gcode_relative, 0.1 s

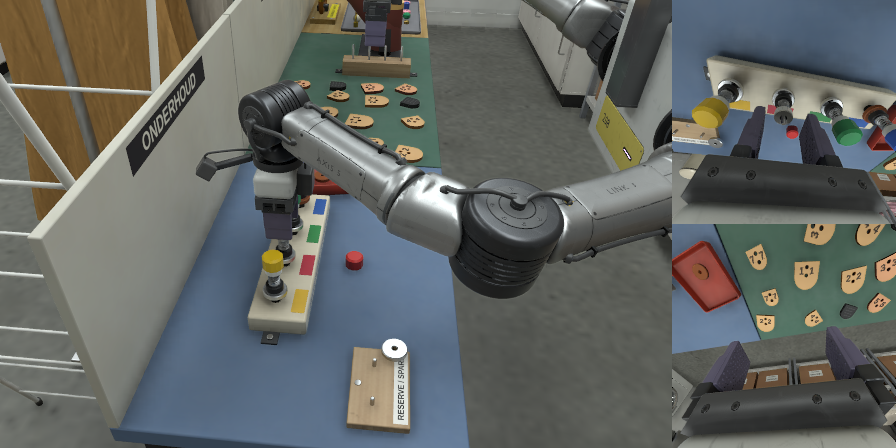R 528 -227 243, 0 0 -100, 0 -100 0, 94. L 640 262 115, 0 0 -100, 1 -100 0, 44. Camera 497 900 608, 8 -79 -61, -99 -10 1

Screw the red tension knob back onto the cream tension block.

T2 G91 G1 X-6.5 Y-2.0 Z13.3
